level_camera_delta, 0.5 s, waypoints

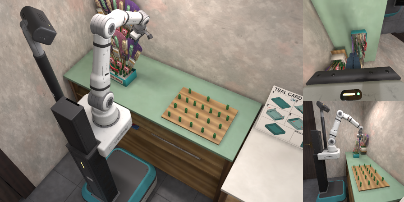R -164 1208 1448, -25 95 20, -60 1 -80, 0. Base. Camera 1566, -4 78 63, 100 5 0

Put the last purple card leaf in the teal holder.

R500499500500500500513 B500500500
